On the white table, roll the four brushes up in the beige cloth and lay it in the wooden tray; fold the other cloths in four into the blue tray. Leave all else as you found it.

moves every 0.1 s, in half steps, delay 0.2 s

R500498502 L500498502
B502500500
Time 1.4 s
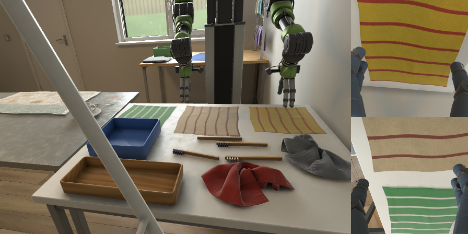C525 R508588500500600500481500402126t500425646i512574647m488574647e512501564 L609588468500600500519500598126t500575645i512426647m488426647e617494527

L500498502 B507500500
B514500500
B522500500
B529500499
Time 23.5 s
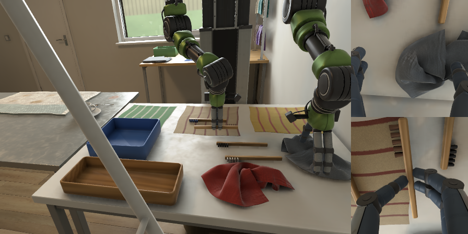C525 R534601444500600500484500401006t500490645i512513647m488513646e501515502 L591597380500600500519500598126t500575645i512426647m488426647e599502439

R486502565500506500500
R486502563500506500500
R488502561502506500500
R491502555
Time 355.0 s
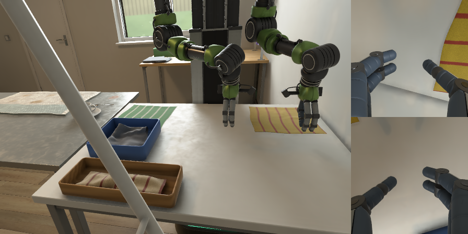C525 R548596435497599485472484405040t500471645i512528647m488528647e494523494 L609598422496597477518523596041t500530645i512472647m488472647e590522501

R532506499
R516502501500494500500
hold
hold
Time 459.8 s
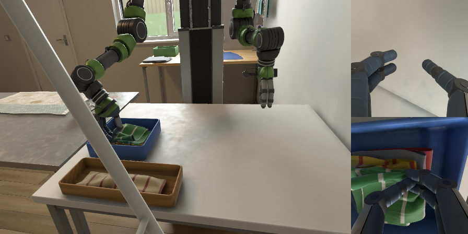C525 R434602432500600500402500519000t500502642i512504645m488503645e453514507 L581585446492590458517543589039t500529645i512473647m488472647e580522540

hold
R500500502
R500502502
hold
R502502502
R502502502
R502502502
R502502502
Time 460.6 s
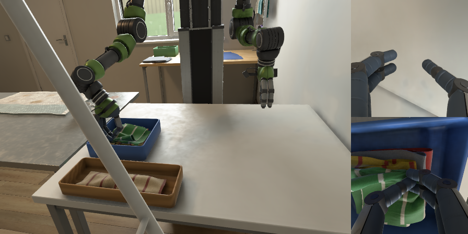C525 R434602432500600500402500519000t500502642i512504645m488503645e453514506 L581585446492590458517543589039t500529645i512473647m488472647e580522540

hold
R500502502
hold
R500502502
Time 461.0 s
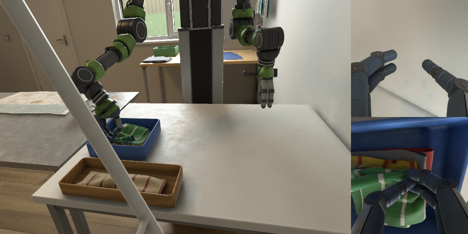C525 R434603432500600500402500519000t500502642i512504645m488503645e453514506 L581585446492590458517543589039t500529645i512473647m488472647e580522540

hold
hold
R502502500
hold
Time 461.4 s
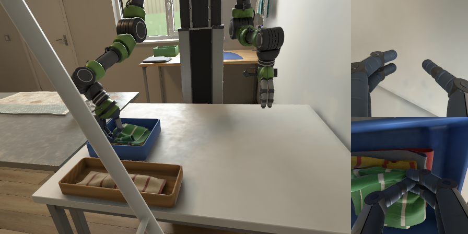C525 R434603432500600500402500519000t500502642i512504645m488503645e453514506 L581585446492590458517543589039t500529645i512473647m488472647e580522540

hold
R500500502
hold
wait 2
R500490502
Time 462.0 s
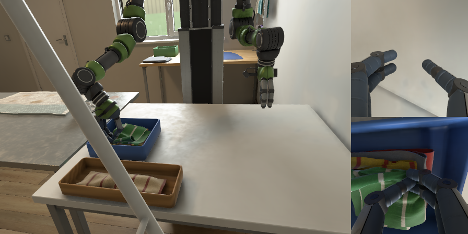C525 R434604432500600500402500519000t500502642i512504645m488503645e453513506 L581585446492590458517543589039t500529645i512473647m488472647e580522540

R500478502
R500468502
R500460502
R498456502
R498454504500500498500
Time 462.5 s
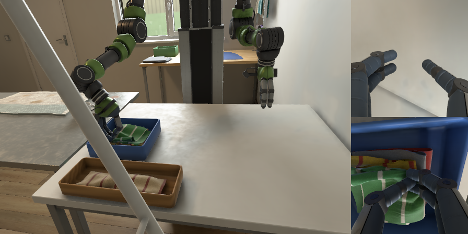C525 R434600432500600500402500519000t500502642i512504645m488503645e454515508 L581585446492590458517543589039t500529645i512473647m488472647e580522540

R499454508
R501456512
R502460520
R504464526t500514490i500486493m500486493
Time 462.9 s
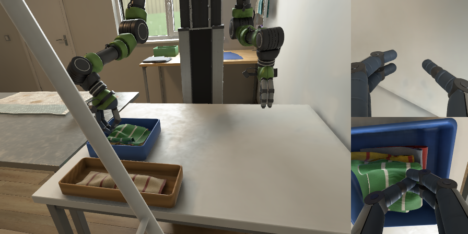C525 R434593432501600500402500519000t500502642i512504645m488503645e455516511 L581585446492590458517543589039t500529645i512473647m488472647e580522540

R503468528
R504474524t500511493i500489495m500489495
R502482518t500506496i500494497m500494497
Rt500500499i500499500m500499500
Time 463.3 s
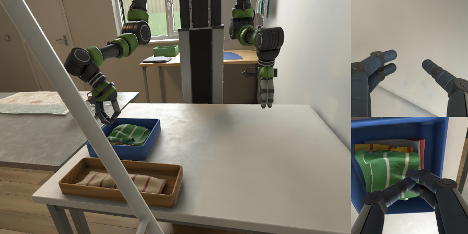C525 R434587436501600500402501519000t500501642i512503645m488503645e457518515 L581585446492590458517543589039t500529645i512473647m488472647e580522540

R502498504t500497502i500502501m500502501
Rt500498501
hold
Rt500499500i500501500
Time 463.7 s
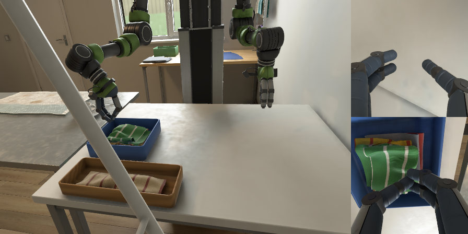C525 R434585438501600500402501519000t500498644i512505646m488505646e457518516 L581585446492590458517543589039t500529645i512473647m488472647e580522540

R503492506t500493503i500507502m500507502 L500498504t500509500i500491500m500492500
R509484513498498502500t500470508i500531507m500531507 L499496506498500502500t500517500i500483500m500483500
R514474521496498502500t500439505i500554505m500554505 L497494508t500523500i500476500m500476500
R519468528496498502500t500443501i500557499m500557499 L497492508496500502500t500526500i500474500m500474500
R525464534496498502500t500458494i500541494m500541494 L497490508t500523500i500473499m500477500
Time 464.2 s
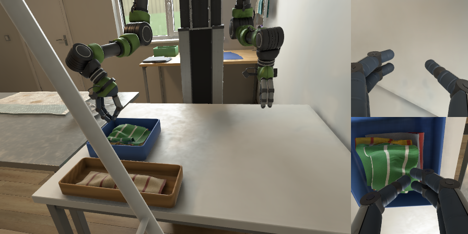C525 R435584438500600500402500518026t500479650i512523652m488523652e459519519 L581585446492590457517544588062t500540646i512462647m488461647e580522541

R531464539496498502500t500479494i500522494m500522494 L495490510496500500500t500523499i500481500m500481500
R534468541496498502500t500490496i500509496 L495490510496498500500i500489500
R538476546 L495488512496500502500i500493499m500491499
R542482546498498500500t500499499i500500499m500501499 L495486512494500501500t500502500
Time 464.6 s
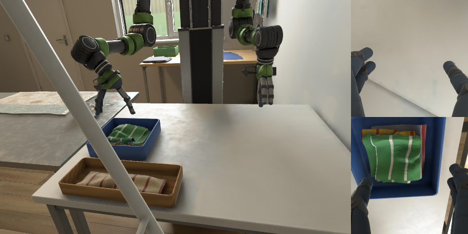C525 R439578444499600497401500517126t500427647i512573648m488573648e463522527 L580583447492589455517545588121t500570646i512431647m488433647e580521543

R546486550m500500499 L495486512494500501500
R547486551 L493486511
R551488553498500500500 L493486513496500502500i500499500
R553488553 L493486513496500502500
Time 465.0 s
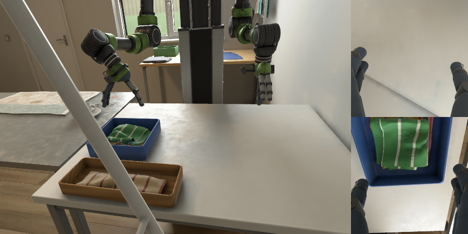C525 R446575452499600496401500516126t500425645i512574647m488574647e468523536 L579581449491588453516548586126t500575645i512427646m488427646e580521547

R557490554 L495486514494500501500
R559490554498498500500 L495488514494500501500
R561492554 L493486511494500501500
R559494552 L493488511494500501500
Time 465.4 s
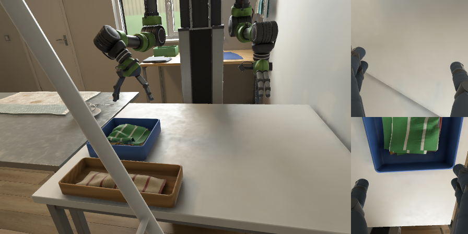C525 R456573461499600495401499516126t500425645i512574647m488574646e473524547 L578579451491586450516550585126t500575645i512426646m488426646e581520550

R559494552 L493488513
R560496548498500500500 L495488512496500502500
R558496548 L495488512496500502500
R556498543 L495488512496500502500
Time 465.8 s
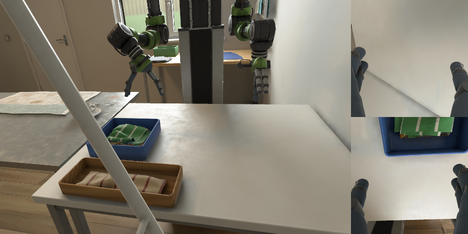C525 R466572469498600494401499516126t500425645i512574647m488574646e477523558 L576577452490585448515553583126t500575645i512426646m488426646e581519553

R552498541 L495490510496500500500
R547500535 L495490508496500500500
R541498530498498500500 L495492506
R532500523 L497494506498500502500
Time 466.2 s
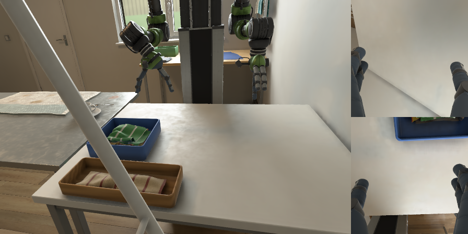C525 R475572476498600493401499515126t500425645i512574647m488574646e477521568 L575575454490583446515555582126t500575645i512426646m488426646e582518556

hold
hold
hold
hold
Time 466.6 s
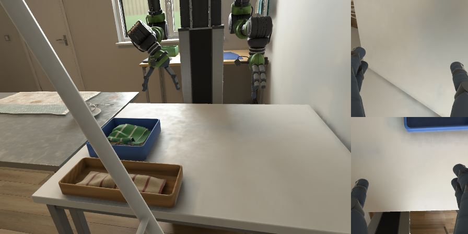C525 R480572480498600492401499515126t500425645i512574647m488574646e476519572 L575574455489583445515556581126t500575645i512426646m488426646e582517557

hold
hold
hold
hold
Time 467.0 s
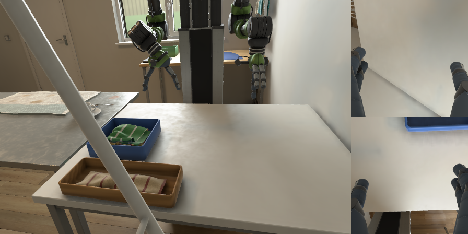C525 R480572480498600493401499515126t500425645i512574647m488574646e476519572 L575574455489583445515556581126t500575645i512426646m488426646e582517557

hold
hold
hold
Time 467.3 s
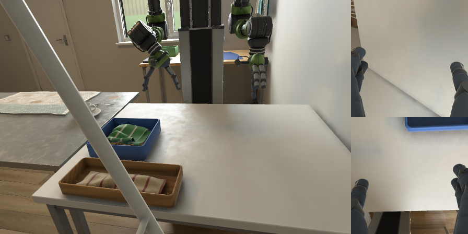C525 R480572480498600493401499515126t500425645i512574647m488574646e476519572 L575574455489583445515556581126t500575645i512426646m488426646e582517557

hold
hold
hold
hold
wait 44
done
